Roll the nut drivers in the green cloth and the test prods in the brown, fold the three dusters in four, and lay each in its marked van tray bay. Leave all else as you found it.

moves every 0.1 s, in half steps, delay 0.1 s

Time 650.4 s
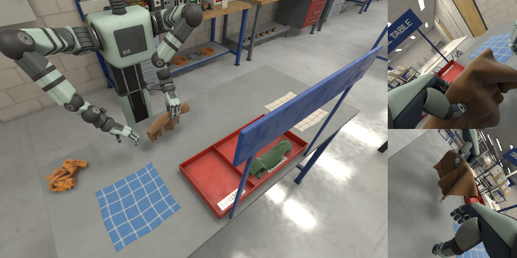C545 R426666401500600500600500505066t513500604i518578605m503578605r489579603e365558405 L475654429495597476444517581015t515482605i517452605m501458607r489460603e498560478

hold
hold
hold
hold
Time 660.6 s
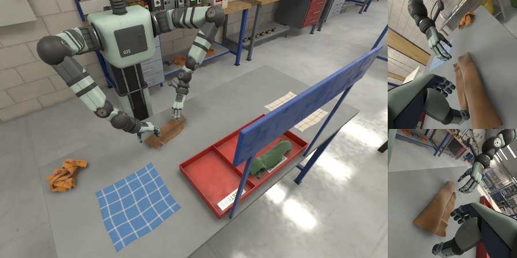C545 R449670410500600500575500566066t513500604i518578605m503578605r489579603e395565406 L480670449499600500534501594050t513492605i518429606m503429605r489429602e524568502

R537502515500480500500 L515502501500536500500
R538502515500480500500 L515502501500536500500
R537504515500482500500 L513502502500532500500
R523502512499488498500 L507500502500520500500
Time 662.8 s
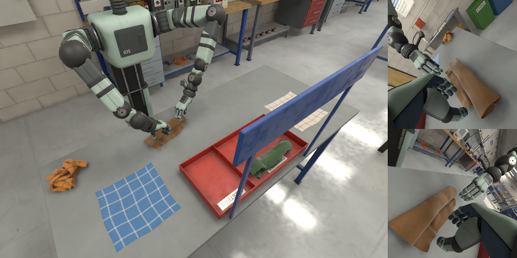C545 R459671414500600500562500578035t513515604i518563605m503563605r489565603e405568409 L484671449500600500562500578035t513485605i518438606m503437605r489437602e524568503

Rt500499500i500498500m500498500r500499500 Lt500496499i500503499
Rt500501500i500498500m500499500r500498500 Lt500499500i500501500
Rt501514498i500492499m500497499 Lt500499500
Rt500501500i500499500m500499500 Li500499500
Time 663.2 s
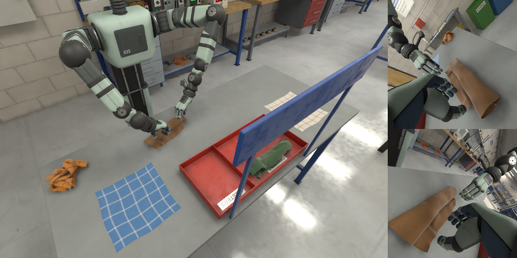C545 R459671414500600500562500578034t513516604i518562605m503563605r489563603e405568409 L484671449500600500562500578029t513482604i517440605m503439605r490439602e525568503

Rt499500500i500499500
Rt499496501i500502500m500498500
Ri500501500
hold
hold
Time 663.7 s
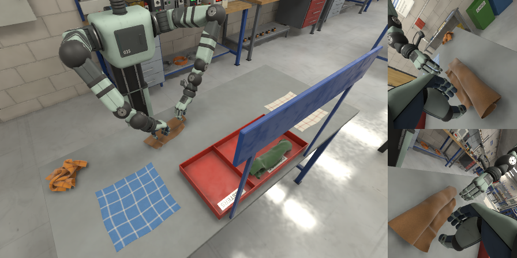C545 R459671414500600500562500578030t512518604i518560605m504561605r489562603e405568409 L484671449500600500562500578030t513482604i518440605m503439605r490439602e524568503

R498508501 L492508490500498500500
R496518501499502498500 L488518477500496500500
R494524500 L486522471502494499500
R493524498500502500500 L486522471e489530472
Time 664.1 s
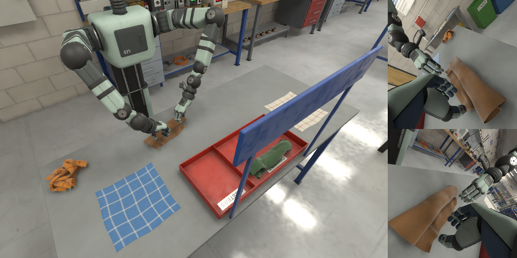C545 R459673414500600500563500578030t512518605i518561605m504561605r489562603e405570408 L483674445500600500561500579030t513482604i518440605m503439605r490439602e523569500

R497522499500502500500 L490522482499498498500
R499522503 L496522495
R499524504 L498524501
R499524503 L496524501
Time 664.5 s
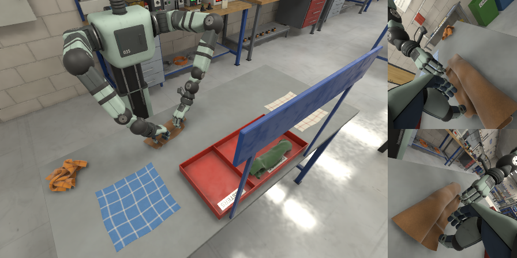C545 R459680413500600500563499577030t512518605i518561605m504561605r489562603e406576408 L481680442501600500560499580030t513482604i518440605m503439605r490439602e522576496

R498518501 L496518499
R498514501 L498514501
R499510503 L501512502
R499510503 L499510503
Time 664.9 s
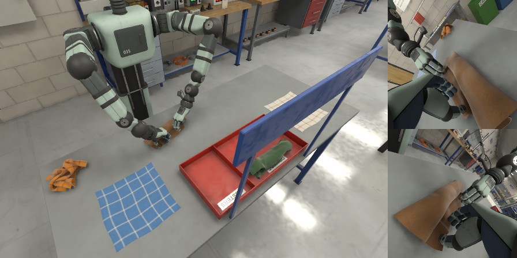C545 R459683413500600500563500577030t512518605i518561605m504561605r489562603e406578408 L481683441501600500560499580030t513482604i518440605m503439605r490439602e521578495

L498506501
hold
hold
L499498503
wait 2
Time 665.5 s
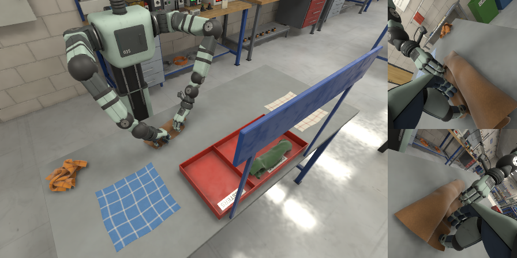C545 R459684413500600500563500577030t512518605i518561605m504561605r489562603e406580408 L481684441501600500560499580030t513482604i518440605m503439605r490439602e521580494

hold
L499496503
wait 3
R499500503 L498500501
R499504503 L498504501
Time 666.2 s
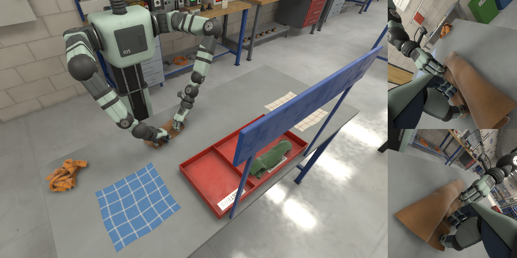C545 R459684413500600500563500577030t512518605i518561605m504561605r489562603e406580408 L481684442501600500560499580030t513482604i518440605m503439605r490439602e521579494

R499506503 L498506501
R498506501 L499506503
R498506501 L499506503
R497506503 L499506503
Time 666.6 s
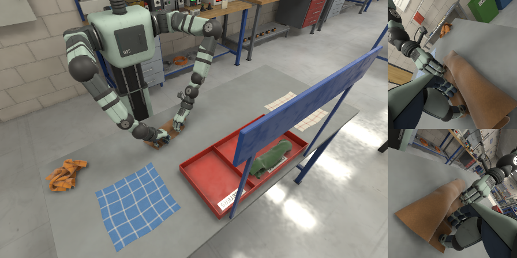C545 R459685413501600500563499577030t513518605i518561605m504560605r489562603e407581408 L481685441501600500560499580030t513482604i518440605m503439605r490439602e521580494

L499508503
R498506501
Rm500501501
R498508501
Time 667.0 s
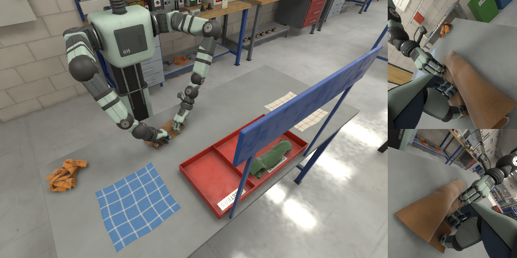C545 R459685413501600500563500577030t512518604i518560605m503560605r489562603e407581408 L481686442501600500560499580030t512482604i518440605m503440605r490439602e521581494

Ri500500501
Rt500501500
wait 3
R496508501502500499500i500501500 L501506502502500499500
R496506499503500497500m499502501 L501506502504500499500
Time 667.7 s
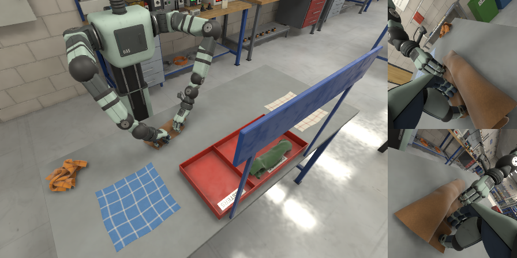C545 R459685413501600501563499577030t512518605i518560606m504560605r489562603e407581408 L481686442501600500560499580030t512482604i518440605m503440605r490439602e521581494

Ri500502500 L498504501504500499500t500501501m500499500
Ri500501500 L499504503
R499506503m500501500
Ri500499500 L501506504
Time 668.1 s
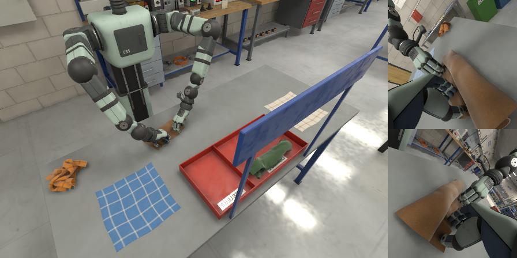C545 R459685413502600502563497577030t513519604i518561606m503561606r489562603e406582407 L481686441502600502559497580030t512482605i518440605m503439605r490439602e520580493

hold
hold
Lt500500499
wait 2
Rm501500500
hold
R499506503499500503500 Lr500501500
R499506503497500503500t500499501 L501506504t501495500i500502500m500501500r500505500
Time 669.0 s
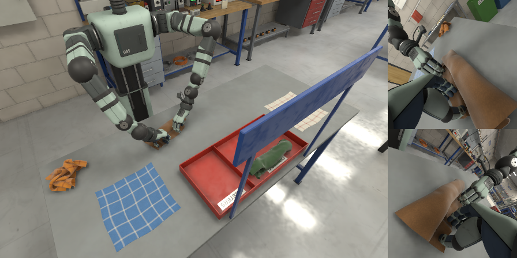C545 R459685413502600502563497577030t513518604i518560606m504561605r489562603e406582407 L481686441502600502560497580030t512483604i517440605m503440605r490439602e520580493

Lt501490499i500504500m500502500
L501508504t501489498i500505499m500503499r500504500
R496506501m499500500 Lm500503500r500503500
Rt500500499 Lt500498500i500502500r500503500
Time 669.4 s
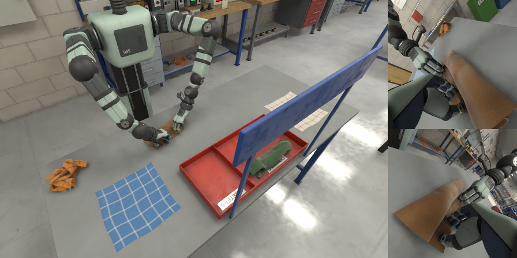C545 R459685413501600500563499577030t513518605i518560606m504561605r489562603e407581408 L481686441501600502559498580021t513476603i517443605m503441605r490443602e520580493

Ri500501500 Lt500502501i500500501
Lr500502500
Ri500501499 Lt500503501r500502500
Lr500502500
Lm500500501
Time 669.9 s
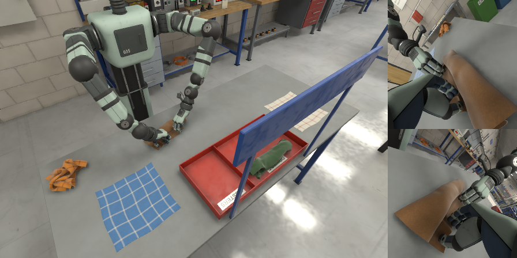C545 R459685413501600500563499577030t513518604i518561605m503561605r489562603e407581408 L481686441501600502560498580017t513474603i517445605m503444605r490448602e520581493

Lr500501500
Rt500504500i500499500m500499500r500497500 Lt500501500i500501500m500501500
Rt501514497i500494499m500496499r500495500 L501506504t500492498i500505499m500503499r500501500
R498506501t502523493i499488497m501494498 Lt501483494i500510497m500506498
Rt503525491i499486497m501492498r500496500 Lt502477491i500514496m500507498
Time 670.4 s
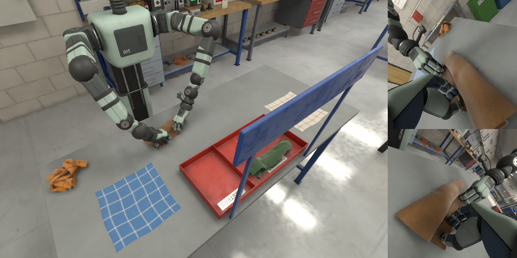C545 R459686413501600500563499577021t513525603i518558604m503559604r489558603e407581408 L481686441501600502560498580013t513471603i517447604m503445604r490449602e520581493

R496506501t502518493i499489497m500492498r500496500 L502506506t502482492m500507498r500501500
Rt501509497i500493499m500493499r500496500 Li499509497m500507499r500502500
Rt501507498i500491498m500494500r500496500 Lt502488494i499510496m500507498r500503500
R496506499t501508497i500490498m500495500r500496500 L502508506t502488494i499511496m500507498r500503500
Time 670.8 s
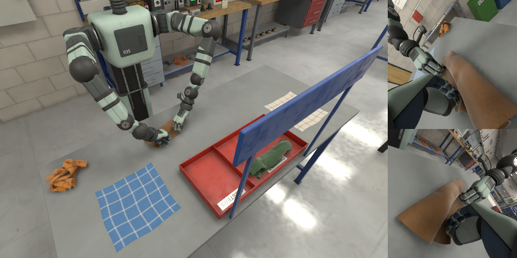C545 R459686414502600500563499577000t514540598i517551603m503552603r489554603e407582408 L481686441501600502560498580000t514461600i517452604m503449604r490450602e520581493

Rt501510496i500489497m500494499r500496500 L502508506t502487494
Rt501511495i500488496m500494498r500496500 Lm501507498r500502500
Ri500488496r500497500 Li500512496m501508498
Rt501512494i500487495m500494498r500497499 Lt503486493r500502500
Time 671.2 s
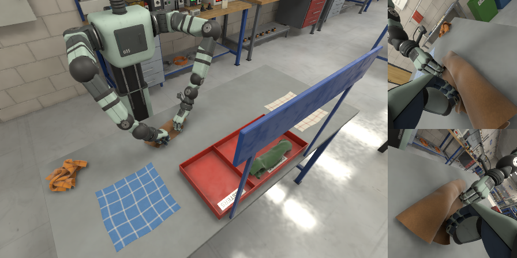C545 R460686414502600500563499578000t514540599i517550604m503549604r489549603e407582408 L481686441501600502560498580000t513460600i517452604m503449604r490453602e520581493

Li499512495m500509497
Rt501513494m500494498 L502508506t503485493i499512495r500502500
Rm501494498r500499500 Lm500509497
Ri498487495
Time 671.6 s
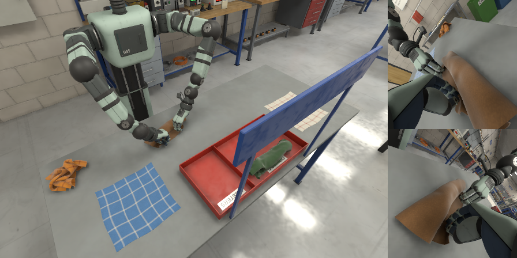C545 R460686414502600501563498578000t515541600i518550604m503549604r489547602e407582408 L481686441501600501560498580000t512461600i518453604m503449605r490455602e520581493

Ri498486495r500499500 Lt503484492i499513494m501510496
Rm500493498 Lr500501500
Rt502513493r500499500 L502508506
hold
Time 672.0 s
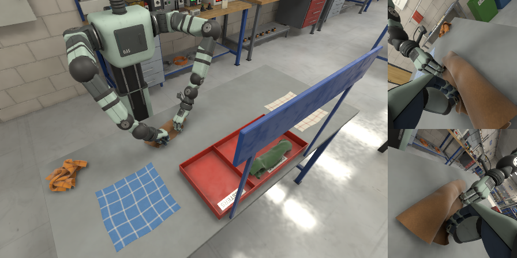C545 R459686414502600501563498578000t514541600i517550604m504548604r489546602e407582408 L480686441501600501560498580000t512460601i519454604m503449605r490456602e520581493

Rt502514493i500485495r500499500
R494506496
Ri500485494m500493497r500499500
R493508498t502515492i499484494m500492497r500498500
R493508498
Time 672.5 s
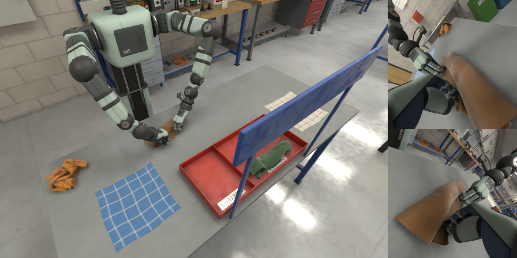C545 R460685414502600501563498578000t514541600i518549605m503548605r489544602e407582408 L480686441501600501560498580000t512460601i518454604m504449605r490456602e520581493

hold
Ri501484493
Rm501492496r500499500
hold
Rt503514493
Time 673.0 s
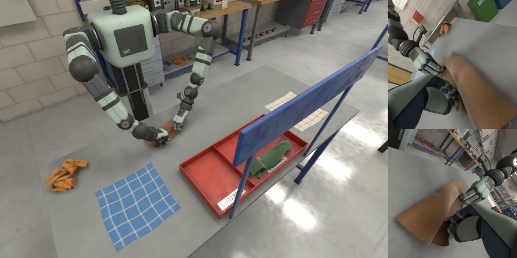C545 R460685414502600501563498578000t513543600i518549605m503547605r489542602e407581408 L480686441501600501560498580000t512460601i519454604m504449605r490456602e520581493

hold
hold
R493502498496502501500 L502500508501500497500
R493498498t503514492i499483493 L502494508499500496500
R496492499496502499500 L501490504497500497500
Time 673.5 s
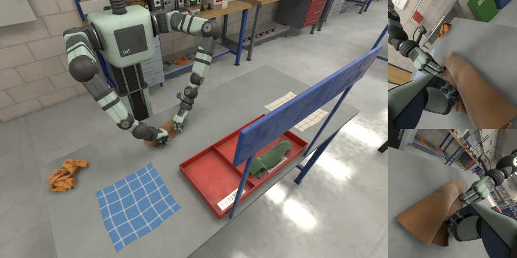C545 R459685414502600500563499577000t513544600i518549605m503547605r489542602e407580408 L481685441502600501560498580000t511460600i519454604m504449606r490456602e520580493

R496488501m501491496r500499500 L499486504497500497500i498512495m500511495r500501500
R497484503496500499500t503509495i497493496 L499482503495502497500t504490495i499507497
R497484505495500497500i497494497 L497484503494502496500
R497488505495500497500 L495488504496500495500t502511506i500494503m500503500r500503500
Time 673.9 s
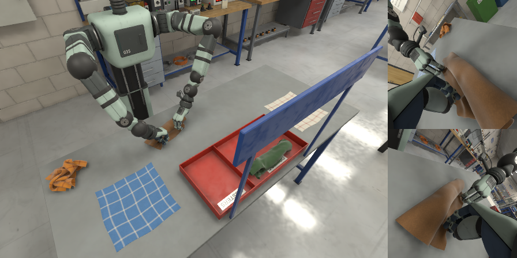C545 R459683414503600497564501577000t512549597i518539602m504543603r489541602e406576408 L481682441504600498560499580000t510455598i517460602m503451605r490457602e521577494

Ri499493497 Lt502509506i500496503m501505500r500505500
R499498503 Li500498503r500500499
Lt503507504r500497500
R498496501t503504498i498495498m500497499r500502501 L501496502501500502500t503513503i500493501m500497499r500491500
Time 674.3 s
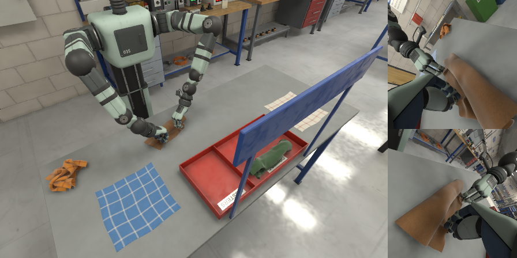C545 R459682414503600495564502577000t512549598i519539602m503543603r489541602e406575408 L480681441506600497560499580000t510458602i518458605m503453606r490460602e521576494

R497490499503500501500t501489504i499505501m500506501r500508501 L503490503503500503500t503516502i500492500m500494499r500490500
R499486498505500503500t500474506i500517503m500515502r500516501 L506488504503498503500t503518502i500487501m500491499r500489500
R501486497505500503500t501473506i501518504r500519501 L506488504503498503500t501515500i500486500m500489500r500488500
R499488498505500503500t500473506i502517504m500512502r500512499 L508488504504500505500t500510500m500491500r500489500
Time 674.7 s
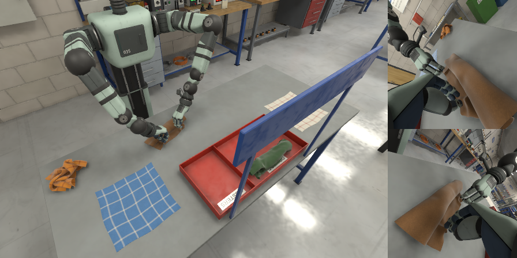C545 R459680414502600498564500577000t512547597i518543603m503547603r489552603e406574408 L481680442504600499560499580014t513474605i518448606m503446605r490448602e521575495

R499488496503500503500t500476504i502514503m500510501r500506499 L508488504504500505500
R499490498503498501500i500505500m500505500 L506492504m500498500
Rt500495501
L498498501
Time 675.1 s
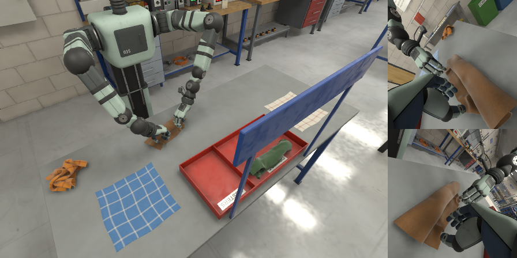C545 R459678413500600500563500577028t511520603i520560607m503560605r489561602e406574408 L483678442501600501560499580029t512481604i518440605m503439605r489439602e522573496

Ri499500500
Rt501500501i499500499 L498498501
hold
hold
hold
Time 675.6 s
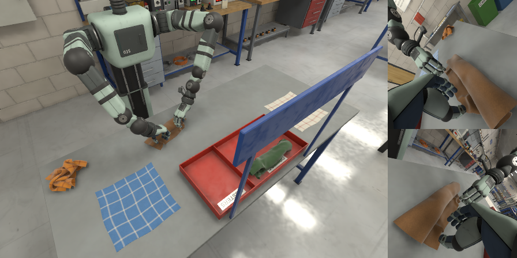C545 R459678413501600500563499578030t512518605i518560605m503561605r489561602e406574408 L483678442501600501560499580030t512482604i518440605m503439605r489439602e522573496

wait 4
R500502500 L496506499
R502506499499502503500 L492514496
R502508499 L489518493500498500500
R502506499 L490516495
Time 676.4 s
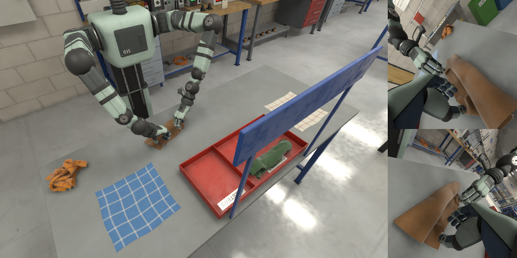C545 R460679413499600500564500577030t512518605i518560605m503561605r489561602e406575408 L482680442501600501559499580030t512482604i518440605m503439605r489439602e521575495

R500506500 L495514497
R499504503 L498514501
R499504503 L499514503
R499504503 L499512503
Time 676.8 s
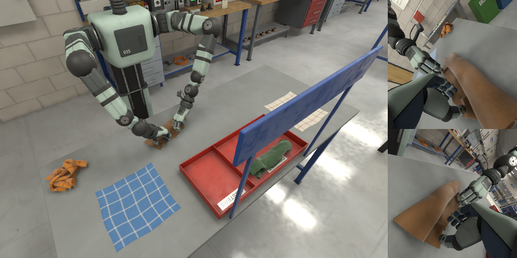C545 R460680412499600500564501577030t512518605i518560605m503561605r489561602e407576408 L481683441501600501559499581030t512482604i518440605m503439605r489439602e520578493

hold
L498500501
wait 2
L499500503
L499502503
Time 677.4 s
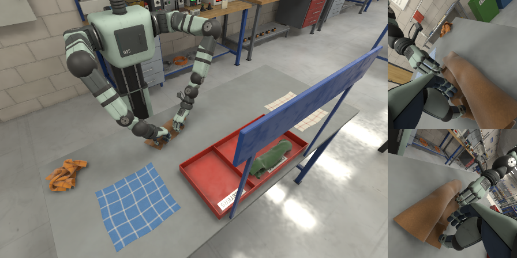C545 R460681413499600500564501577030t512518605i518560605m503561605r489561602e407577408 L481685441501600501559499581030t512482604i518440605m503439605r489439602e520579493

L499504503
L498506501
L498506501
L499506503
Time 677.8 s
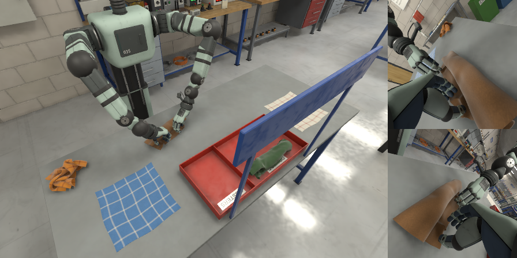C545 R460681413499600500564501577030t512518605i518560605m503561605r489561602e407577408 L481686441501600501559499581030t512482604i518440605m503440605r489439602e520580493

hold
R498500501
L501506502
hold
hold
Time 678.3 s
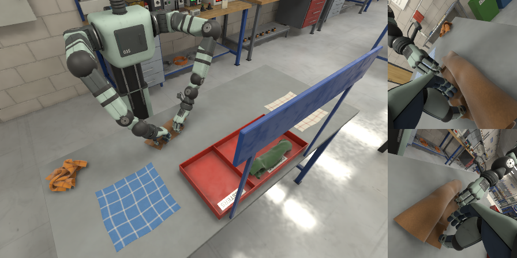C545 R460681413499600500564501577030t512518605i518560605m503561605r489561602e407577408 L481686441501600501559499581031t513482604i518439605m503439605r489439602e520580492

Li500499500
Lt501499500m500499500
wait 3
L499506503502500499500
L499504503504500499500t500498500i499500500
L499504503504500499500
hold
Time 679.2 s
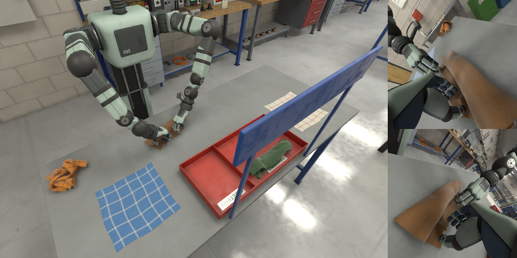C545 R460681412499600500564501577030t512518605i518560605m503561605r489561602e407577408 L481686441502600503559497581030t513482604i517439605m503439605r489439602e519580492

Lm500499501
L501506504
hold
Li501499501
Lt500500501
Lm500499501
L499506504t500501500
hold
Lt500496500i500503500m500501501r500501500
Lt500494500i500506500m500505500r500505500
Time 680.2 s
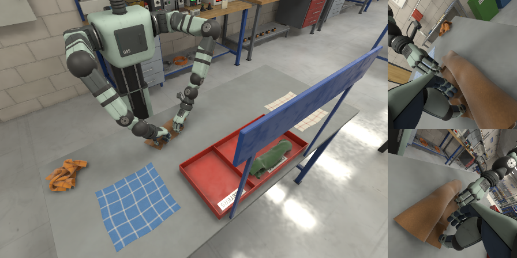C545 R460681412499600500564501577030t512518605i518560605m503561605r489561602e407577408 L481685440502600503559497581029t513481605i518440606m503440605r489439602e519580492

Li500506500m500505500
Lt500494500i500507500m500506500r500505500
Lt500494500i500507500m500505500r500505500
Li500507500m500505500r500505500
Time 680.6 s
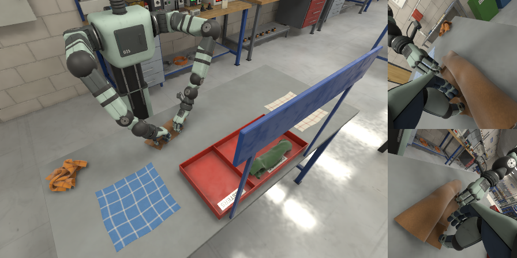C545 R460681412499600500564501577030t512518605i518560605m503561605r489561602e407577408 L481685440501600503559497581018t513476605i518446606m504445605r490444602e519580492

Lt500494500i500507500m500505500r500505500
L501504504t500494499i500507499m500505500r500505500
Lt500493499i500508499m500505500r500505500
L499506503t500493500i500507499m500505500r500505500
